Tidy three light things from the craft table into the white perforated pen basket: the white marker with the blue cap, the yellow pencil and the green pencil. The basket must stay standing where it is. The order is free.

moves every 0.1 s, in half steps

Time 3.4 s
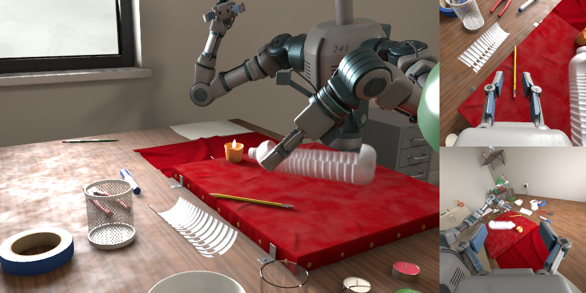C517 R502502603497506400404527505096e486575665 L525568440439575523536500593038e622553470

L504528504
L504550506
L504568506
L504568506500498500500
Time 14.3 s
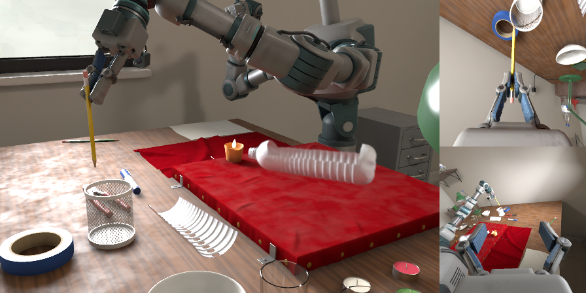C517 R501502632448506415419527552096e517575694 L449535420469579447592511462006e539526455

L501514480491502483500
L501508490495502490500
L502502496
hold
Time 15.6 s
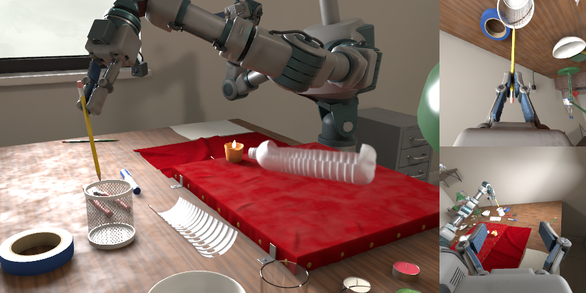C517 R501502632448506415419527552096e517575694 L449538417475579443592500461006e536525457

L502514504
L501532508500500498500
L505556512
L507574517
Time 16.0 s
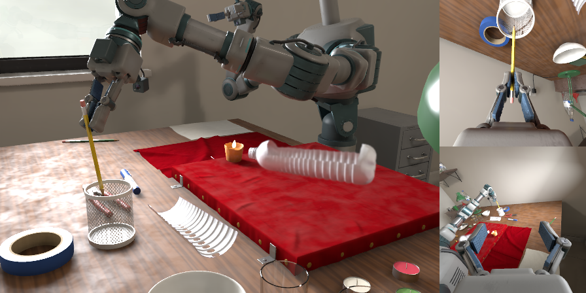C517 R501502632448506415419527552096e517575694 L449548419476579443592499461006e538529456

L509580515
L509574515
L509562513
L505546510
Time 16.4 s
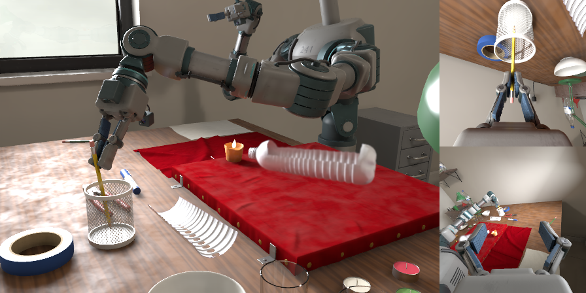C517 R501502632448506415419527552096e517575694 L450564421476579443592500461006e542537453

L504524506
L504510504500498500523
hold
hold
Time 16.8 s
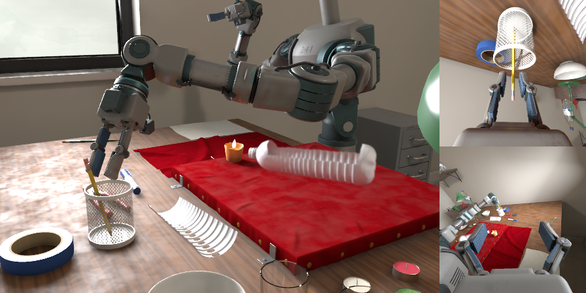C517 R501502632448506415419527552096e517575694 L451567422476579443592500461029e543539453

hold
hold
hold
hold
L505488508
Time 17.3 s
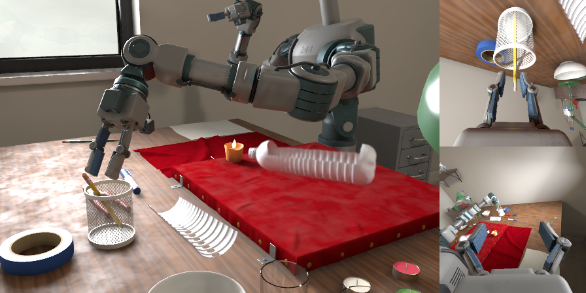C517 R501502632448506415419527552096e517575694 L451567422477579443592500461030e543539453

L509478517
L512466527
L515458535502500502500
L515456541503500508500
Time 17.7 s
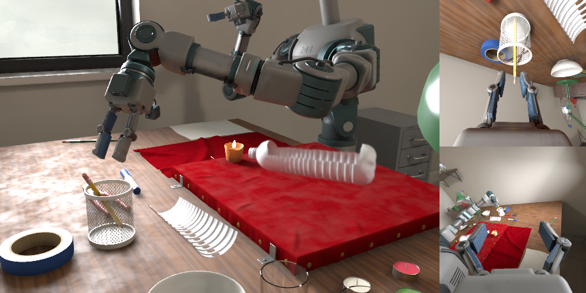C517 R501502632448506415419527552096e517575694 L453559429475579444592502461030e544537452

L513462541507500515500
L507476537512498521500
L503490534516496525521
L500498532520496528500
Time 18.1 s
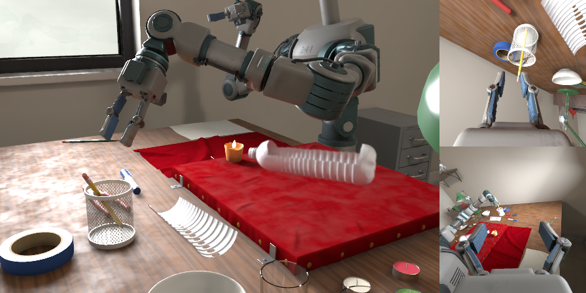C517 R501502632448506415419527552096e517575694 L454556437462578451591521464036e549537449

L498502530524498528500
L500502528528498528500
L500504530530498524500
L498506532533498520500
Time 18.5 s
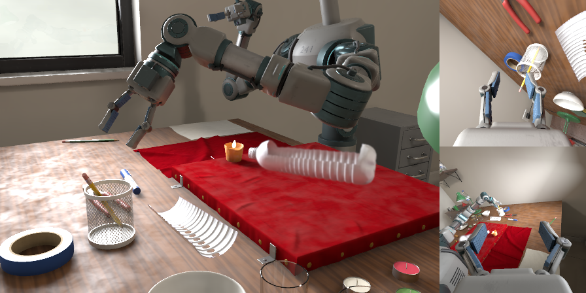C517 R501502632448506415419527552096e517575694 L453557443448578467585545473051e556540446

L498506530533498518500
L500506530535498517500
L502508530537496515500
L500508530537498511500
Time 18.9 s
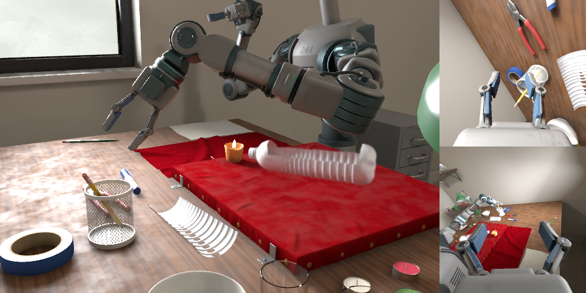C517 R501502632448506415419527552096e517575694 L453560450439578487579560490051e561542444

L500510530536498507500
L500510530538498503500
L500512530538498499500
L500512530538498497500
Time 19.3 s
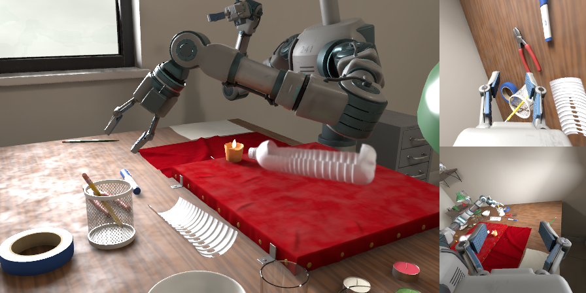C517 R501502632448506415419527552096e517575694 L453563456438578508579561509051e563544444

L502512532538498495500
L502512530537498491500
L502514530535498487500
L502516530533498484500
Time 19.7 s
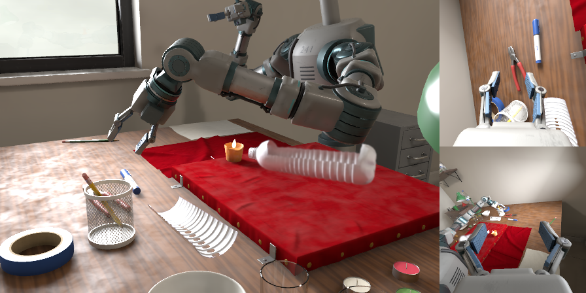C517 R501502632448506415419527552096e517575694 L452567463444578529583549526051e560547445

L502518530531498482500
L502518530532498478500
L502518530530500476500
L502518530526500474500
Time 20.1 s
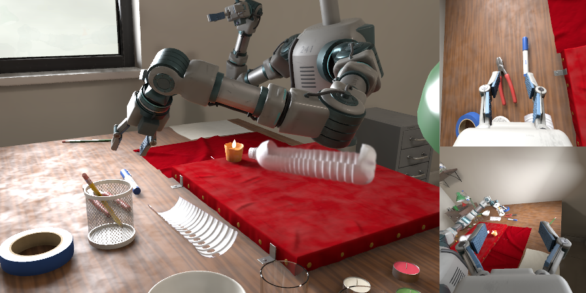C517 R501502632448506415419527552096e517575694 L453572469457577547589527537051e555550448

L502520528522498472500
L502518526518498473500
L502514522516498477500
L503508516511498483500
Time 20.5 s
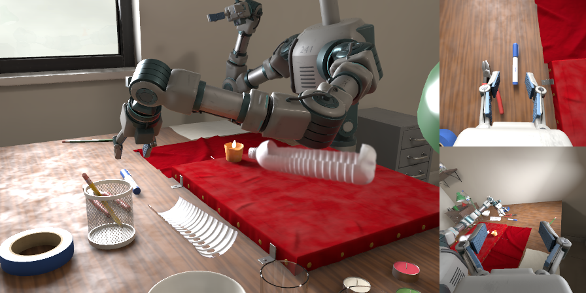C517 R501502632448506415419527552096e517575694 L453576474471577557591504540051e547551452

L503504510505500488500
L504500506
L502498502
hold
hold
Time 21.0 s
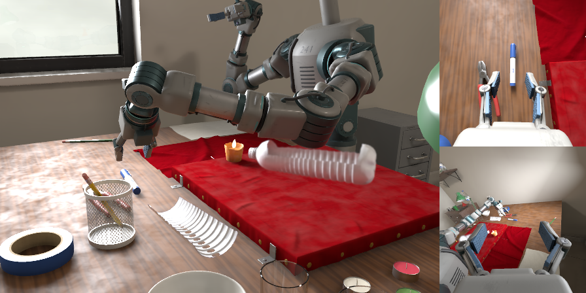C517 R501502632448506415419527552096e517575694 L453577475474577558592500540051e545551453

L502512502
L500530504
L498552506
L498566506
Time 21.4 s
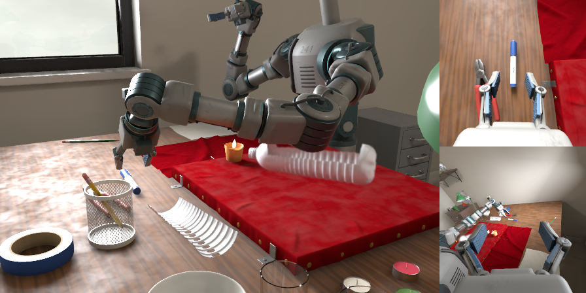C517 R501502632448506415419527552096e517575694 L452584476474577558592500540051e545554454

L498566506
L500554504
L502536502500500500500
L502518500
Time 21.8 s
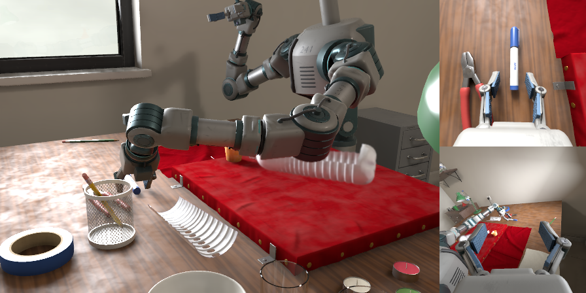C517 R501502632448506415419527552096e517575694 L452597476475577558592500540051e545559455

L502504500
hold
hold
L502504500500500500460
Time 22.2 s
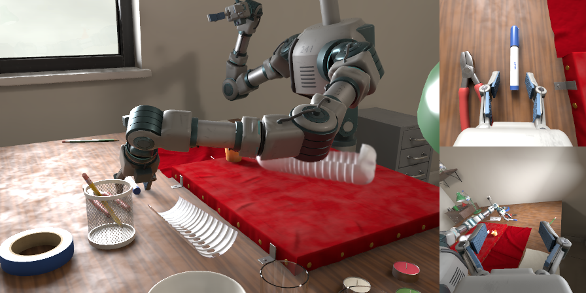C517 R501502632448506415419527552096e517575694 L452597476475577559592500540051e545559455

L502504500500500500460
L502504500498500500460
L500506502498498500490
L500506502498498500478
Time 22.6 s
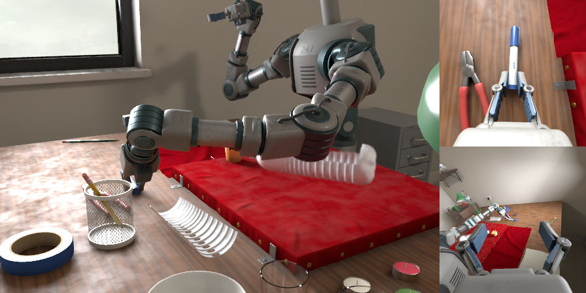C517 R501502632448506415419527552096e517575694 L452596476474577559591500541021e545559455

L502506502500500500500
L502506502
hold
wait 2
L500498502
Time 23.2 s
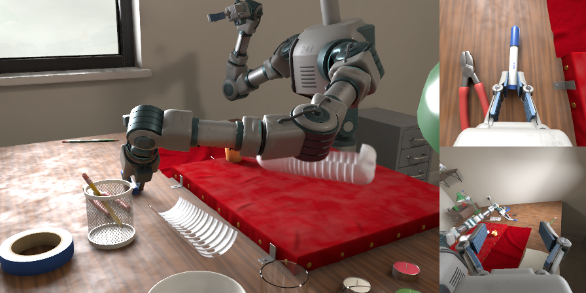C517 R501502632448506415419527552096e517575694 L452596476474577559592500540016e545559455

L500486500498500502500
L501468492495500510500
L503448484493500516500
L504438474488502521500
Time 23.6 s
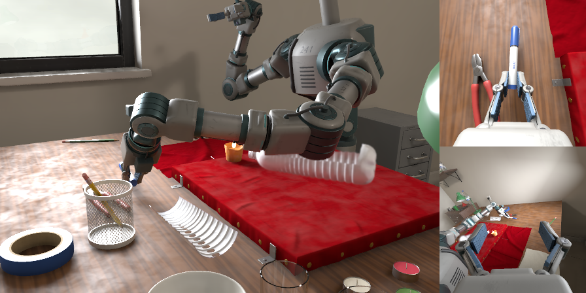C517 R501502632448506415419527552096e517575694 L452589474468577555591509540016e548557453

L500434468482502525500
L501434464478502528500
L501438460476502528500
L503440458474502526500
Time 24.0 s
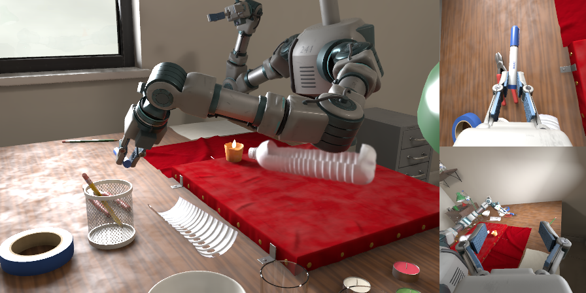C517 R501502632448506415419527552096e517575694 L451576465453577543587534534016e554552448

L503442460470502524500
L501446460468502522500
L501448460466502520500
L501450460465502515500
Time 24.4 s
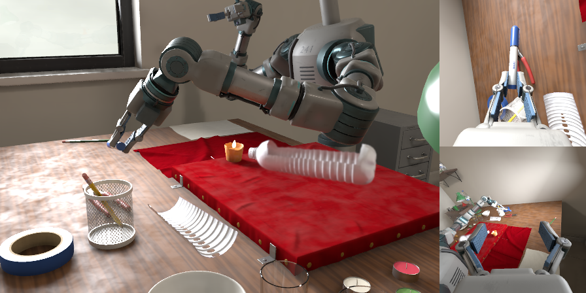C517 R501502632448506415419527552096e517575694 L451564456441577524581555521016e560547445

L503454460463500511500
L503456460463502509500
L503458460461502507500
L503462460462502503500
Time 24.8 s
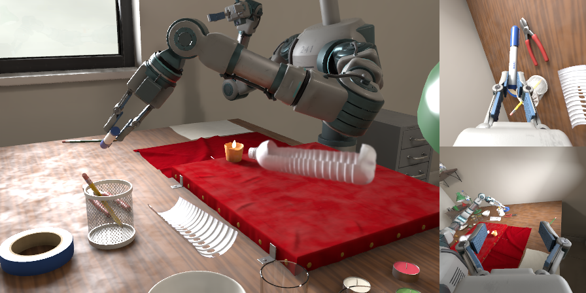C517 R501502632448506415419527552096e517575694 L451555446436577503577563503016e561543444

L503462460462502499500
L503466460462502495500
L503470462462500493500
L503470460463502489500
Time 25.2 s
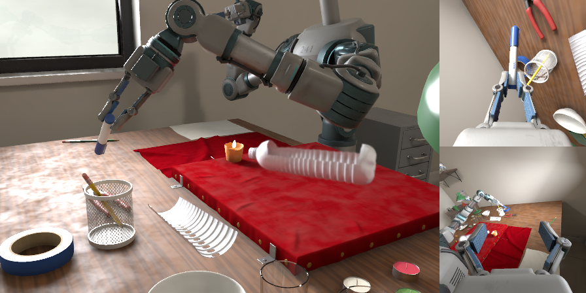C517 R501502632448506415419527552096e517575694 L452549437440578481580558484016e558539445

L503474460463502485500
L503476460465502483500
L505478462465502481500
L505480460468502478500
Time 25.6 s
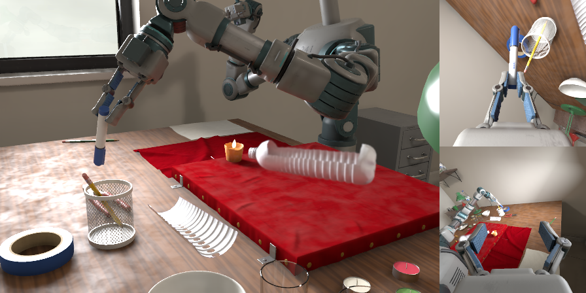C517 R501502632448506415419527552096e517575694 L452544428450578462586540469016e553536447

L505484460472502476500
L505486462474502474500
L505488462476502472500
L505490466480502472500
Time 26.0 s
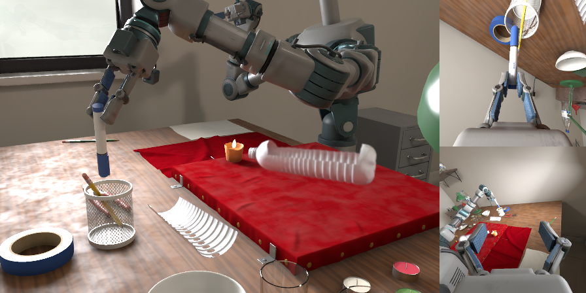C517 R501502632448506415419527552096e517575694 L453542419466578448591514462016e546531450

L504494472484500477500
L503496480489500483500
L505494490493500487500
L504496496
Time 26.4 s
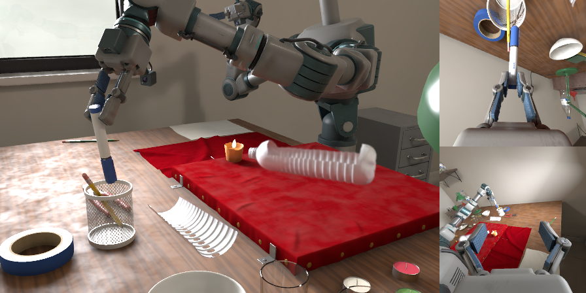C517 R501502632448506415419527552096e517575694 L453541415476578442592500461016e541528454

hold
hold
L500512500
L500532498500502502500
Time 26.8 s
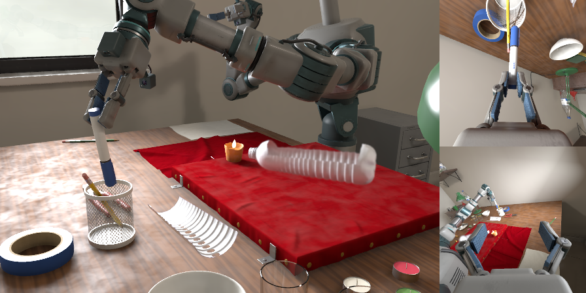C517 R501502632448506415419527552096e517575694 L453544414475578442592500461016e541529454

L504556502
L507574509
L511580513
L511576513
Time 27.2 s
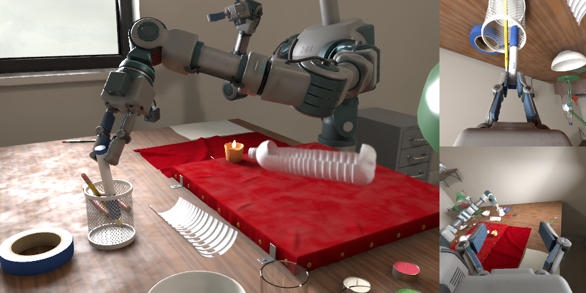C517 R501502632448506415419527552096e517575694 L454560416474577442592501460016e546536451

L509560511
L507544509
L506526506
L504510504500500500523
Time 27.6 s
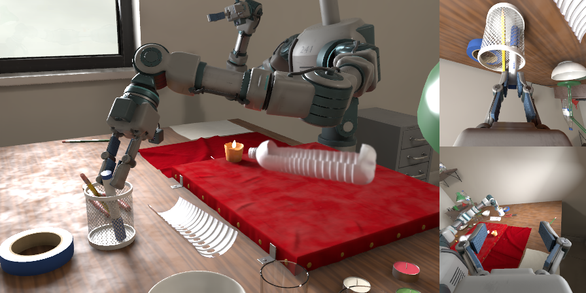C517 R501502632448506415419527552096e517575694 L455569417474577442592501460016e549540449

hold
L502500502
L502500502500500498500
hold
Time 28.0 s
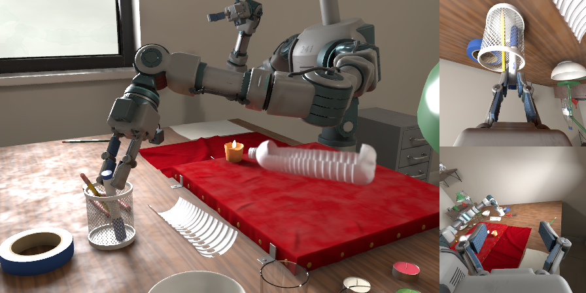C517 R501502632448506415419527552096e517575694 L455570418475577442592500460022e549541449

hold
hold
hold
hold
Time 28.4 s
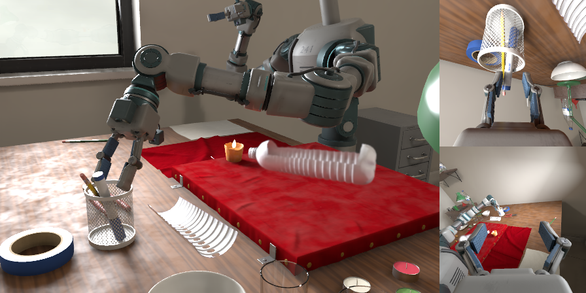C517 R501502632448506415419527552096e517575694 L455570418475577442592500460039e549541449

hold
L503488508
L507478515
L512466525
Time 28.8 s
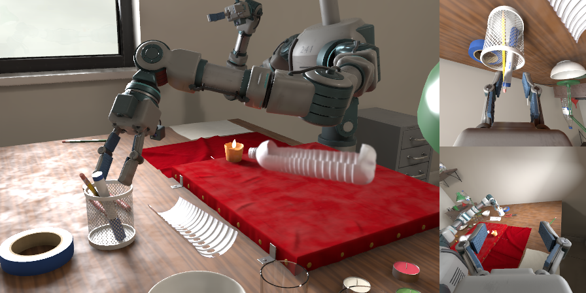C517 R501502632448506415419527552096e517575694 L456567420475577442592500460039e549540449

L515458537500498502500
L510450551502494506500
L504448560505492510500
L495454570509488517500
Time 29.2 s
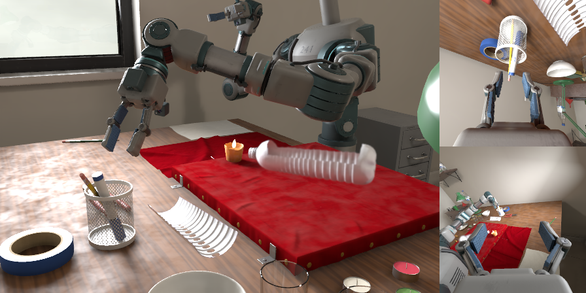C517 R501502632448506415419527552096e517575694 L457557431472577442593507464039e549538449

L487460573510484521500
L478466579512480523500
L476472578514478525500
L474474580514478527500
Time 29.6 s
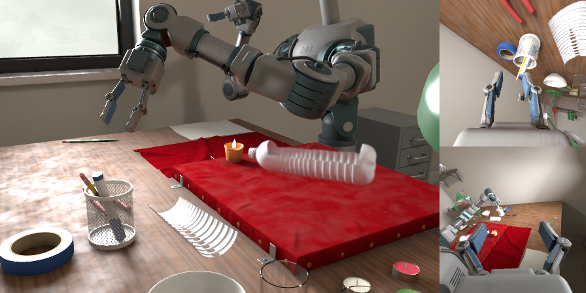C517 R501502632448506415419527552096e517575694 L452551448466576445594528481039e543537453

L474476580514480525500
L476478580516480525500e464490525
L476482578518480525500e466488526
L476484578518480525500e464492529
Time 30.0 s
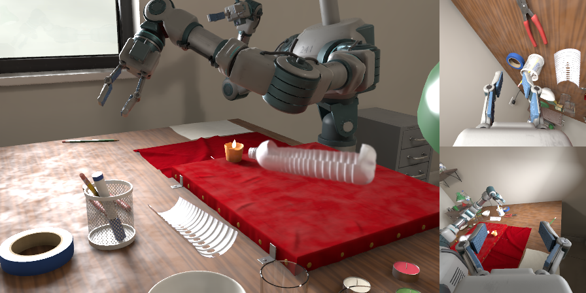C517 R501502632448506415419527552096e517575694 L446547466459576449588547500039e535536458

L476488578520480524500e468488528
L476490578520480524500e464486531
L476492576520480524500e466488532
L476494578520480524500e467494534
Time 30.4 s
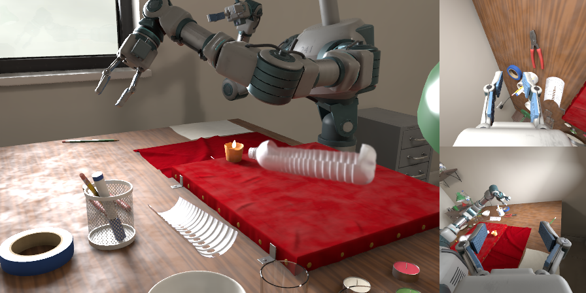C517 R501502632448506415419527552096e517575694 L440545484453575453576561521039e528533464

L476498578522480522500
L476500576522480522500
L474504576524480522500e469498538
L476506578525482520500e471496538
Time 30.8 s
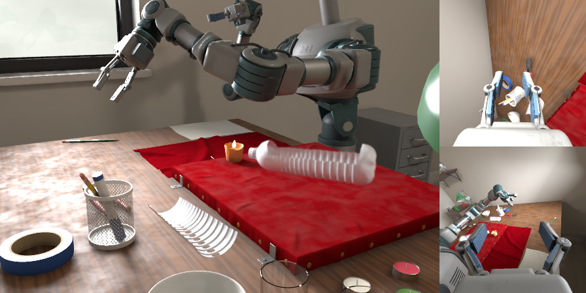C517 R501502632448506415419527552096e517575694 L434546501448575459561566544039e521533472

L478506577525482520500
L476510576525482520500
L474514576525480518500
L476516576527480518500
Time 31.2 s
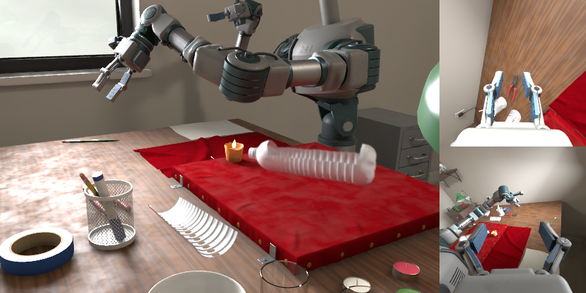C517 R501502633448506415419527552096e517575694 L428549519443574465543564564039e514535483

L478516577527482518500e477506544
L478520575527482516500e479504545
L476520574527482516500
L476526574529482516500
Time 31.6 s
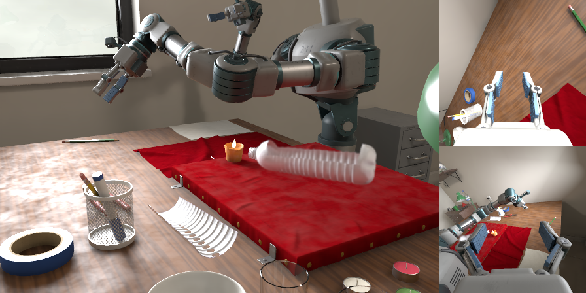C517 R501502633448506415419527552096e517575694 L423555536438573472526553581039e509538493

L476528576529482514500
L478530575529482512500
L478530577529482514500
L478534577531482512500
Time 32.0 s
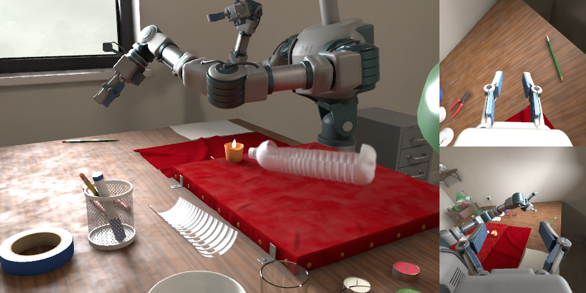C517 R501502633448506415419527552096e517575694 L417562553435573479509534594039e505543506

L476538574531482510500e490514559
L476540574531482510500e492508560
L479538573529482510500e494502558
L483536565527484508500e496506556
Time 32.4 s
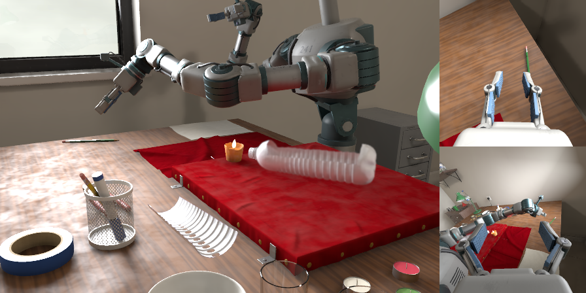C517 R501502633448506415419527552096e517575694 L411572570432572486493512599039e503545518

L484530553524488506500e500512552
L489522537518492505500e499508540
L494510522510494503500e502500526
L499502508506498502500e499498514
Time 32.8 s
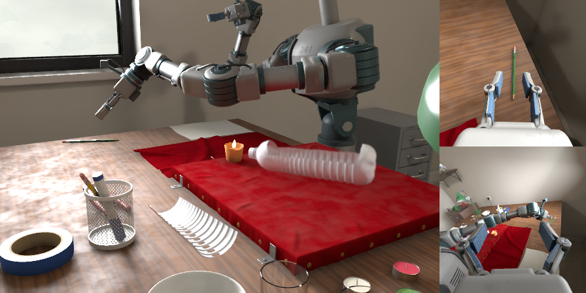C517 R501502633448506415419527552096e517575695 L409577578431572490487501599039e503547527

hold
hold
hold
hold
L502496494
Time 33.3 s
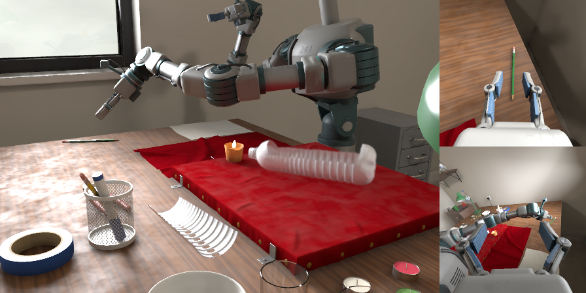C517 R501502633448506415419527552096e517575694 L409577578431572491487500599039e503547526

hold
L504496496
hold
hold
L504522498
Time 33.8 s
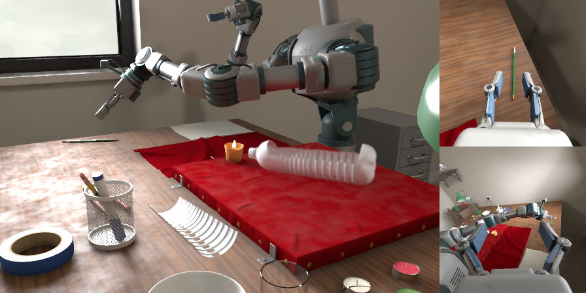C517 R501502633448506415419527552096e517575694 L409577578431572491487500599039e503547525

L506548500e501516508
L506570500500498498500e503520510
L506576500e505528514
L506562500
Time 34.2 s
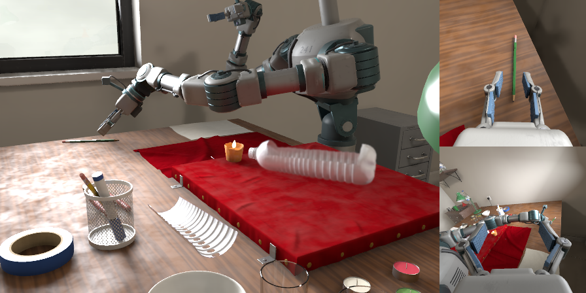C517 R501502633448506415419527552096e517575695 L410592578431572490486500599039e504552526

L506532498
L506510498
hold
hold
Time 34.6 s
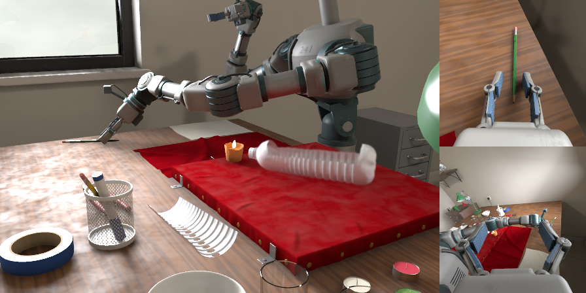C517 R501502633448506415419527552096e517574695 L410596578431572490486500599039e505554526

L502500498500500500461
hold
hold
L502502496500500498500
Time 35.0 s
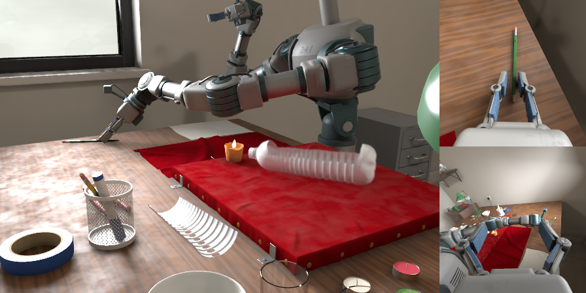C517 R501502633448506415419527552096e517575695 L410596578431572490486500599012e505554526

L502502498
hold
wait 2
L502494496
L505484492498502500500
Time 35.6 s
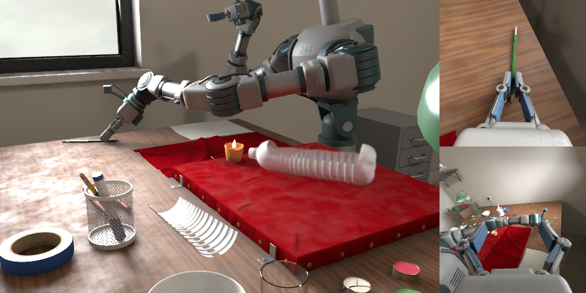C517 R501502633448506415419527552096e517575695 L410596578431572490487501599007e505554526

L505468482494506500500
L510458473490510497500
L515452459484516495500
L516450443478520494500
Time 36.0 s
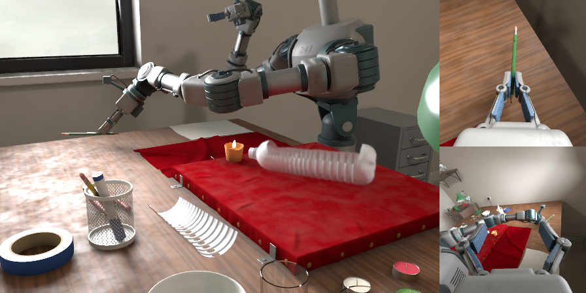C517 R501502633448506415419527552096e517574695 L412587571432573490496511599007e504550519

L517450435476524494500
L519452431474526494500
L519454429474526494500
L519456429473526492500
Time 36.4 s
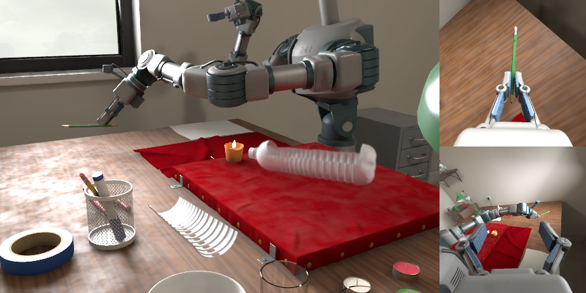C517 R501502632448506415419527552096e517575695 L416577556433573489516530594007e506543504

L519456429473526492500
L519456431475526492500
L519458429475526492500
L519460429475526492500
